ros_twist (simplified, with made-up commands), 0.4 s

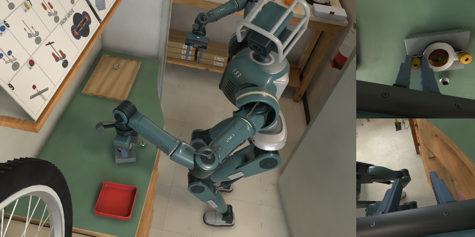R 291 -197 91, 9 81 -57, 99 -10 1, 50. L 506 380 49, -1 0 -100, -7 -100 0, 16. Base. Camera 361 1105 1009, -2 -70 -72, -99 -8 11

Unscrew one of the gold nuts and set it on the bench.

right_twist: {linear: {x: 0.000, y: 0.000, z: 0.000}, angular: {x: 0.00, y: 0.00, z: 0.00}}
right_gripper: {position: 0.050}
left_twist: {linear: {x: 0.001, y: 0.001, z: 0.006}, angular: {x: 0.00, y: -0.02, z: 2.00}}
left_gripper: {position: 0.000}
cmd_vel: {linear: {x: 0.000, y: 0.000}, angular: {z: 0.000}}
